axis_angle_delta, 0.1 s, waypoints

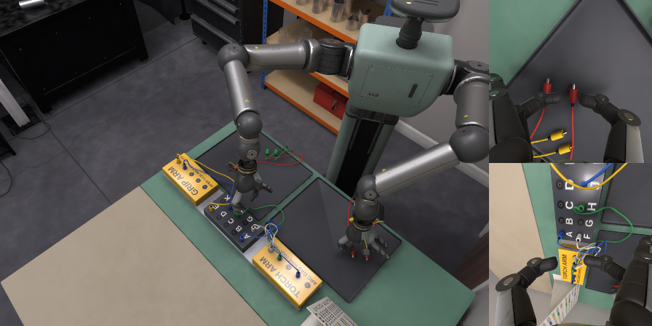R 589 -390 187, 29 6 -96, -88 41 -24, 36, tips 0 -28 129, 23 101 130, 0 26 130, -23 103 129. L 581 7 38, 19 11 -98, 19 -98 -7, 23, tips 0 21 129, 23 -101 130, 0 -19 131, -23 -102 129. Base. Camera 1177 -205 1271, -56 -18 -81, -29 96 -1

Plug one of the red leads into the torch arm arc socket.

right position: 0.1 0.1 0.0; rotation: 0.14 0.85 -0.50 0.3; gripper: 3.7; thumb: 0.0 0.0 0.0; index: 0.0 0.1 -0.1; middle: 0.0 0.0 0.0; ring: 0.0 -0.1 0.1
left position: -0.1 -0.2 -3.2; rotation: -0.45 -0.62 -0.64 0.5; gripper: 2.3; thumb: 0.0 0.0 0.0; index: 0.0 -0.2 -0.1; middle: 0.0 0.0 0.0; ring: 0.0 0.1 0.1
base: 0.0 0.0 0.0
